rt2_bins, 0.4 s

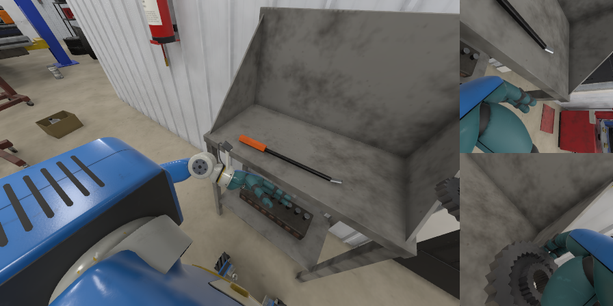R 466 -241 1097, 2 -5 -100, 100 0 2, 96, tips 15 -13 122, 22 115 118, 4 114 121. L 342 57 985, -23 -97 12, -72 25 64, 96, tips 15 12 123, 21 -106 124, 4 -106 125. Base. Head 36 46. Camera 119 46 1352, 56 41 -72, 59 -81 0

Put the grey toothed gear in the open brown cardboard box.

0 128 129 128 128 128 128 0 128 128 128 128 128 128 128 128 128 128 128 128 128 128 128 0 128 128 128 128 128 128 128 128 128 128 128 128 128 128
